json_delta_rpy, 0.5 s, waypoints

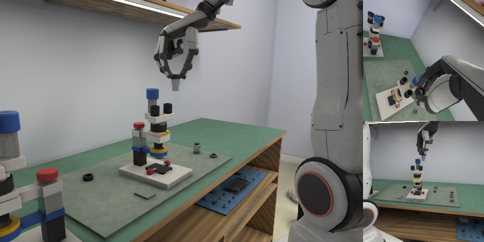R 558 10 341, 3 5 -100, 52 85 6, 21, tips 22 46 176, 34 88 178, 9 88 177, -14 61 79, -31 59 72. Base. Camera -117 462 359, 80 -56 -21, -57 -82 1

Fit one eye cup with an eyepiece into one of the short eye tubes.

{"arm": {"position": {"x": -14.4, "y": 79.7, "z": 7.8}, "rotation": {"roll": 0.7, "pitch": -0.8, "yaw": -0.6}, "grip": 0.04, "thumb": {"thumb_x": 3.0, "thumb_y": 29.3, "thumb_z": -10.3}, "index": {"index_x": -3.1, "index_y": -14.8, "index_z": -4.9}, "middle": {"middle_x": -1.1, "middle_y": -13.9, "middle_z": -6.0}, "ring": {"ring_x": -0.2, "ring_y": 0.3, "ring_z": -0.6}, "little": {"little_x": 1.0, "little_y": 0.2, "little_z": 0.1}}, "base": {"forward": -0.1, "left": 0.0, "turn_left": 0.0}}
